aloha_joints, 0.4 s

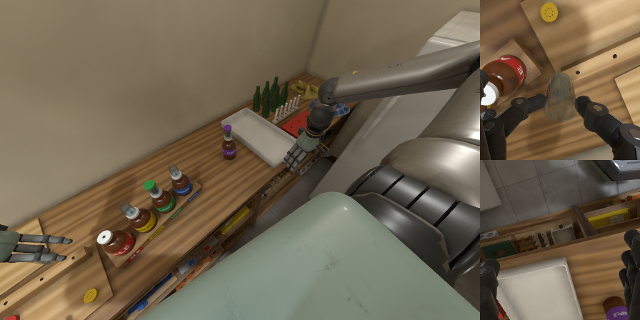R joints -14 110 -14 117 -57 5 29, 360 -502 1097, 0 -1 -100, 0 100 -1, 126, tips 0 -75 145, 23 74 147, 0 74 147, -23 74 147. L joints 106 66 -117 99 -77 4 13, 492 432 1113, 0 0 -100, 33 95 0, 29, tips 0 25 145, 23 -79 144, 0 -22 146, -23 -78 145. Torso joints 941. Base. Camera 118 -39 1660, 52 -32 -79, -52 -85 0
[1.842, 1.151, -2.037, 1.731, -1.337, 0.068, 0.230, 0.23, 0.000, 0.025, 0.145, 0.023, -0.079, 0.144, 0.000, -0.022, 0.146, -0.023, -0.078, 0.145, -0.236, 1.922, -0.237, 2.041, -0.996, 0.088, 0.500, 1.00, 0.000, -0.075, 0.145, 0.023, 0.074, 0.147, 0.000, 0.074, 0.147, -0.023, 0.074, 0.147, 0.941, 0.000, 0.000, 0.000]

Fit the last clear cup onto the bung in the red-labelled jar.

[1.957, 1.006, -2.099, 1.894, -1.318, 0.131, 0.517, 0.11, 0.000, 0.014, 0.142, 0.023, -0.078, 0.145, 0.000, -0.007, 0.141, -0.023, -0.078, 0.145, -0.233, 1.923, -0.239, 2.042, -0.997, 0.089, 0.500, 1.00, 0.000, -0.075, 0.145, 0.023, 0.074, 0.147, 0.000, 0.074, 0.147, -0.023, 0.074, 0.147, 0.941, 0.000, 0.000, 0.000]
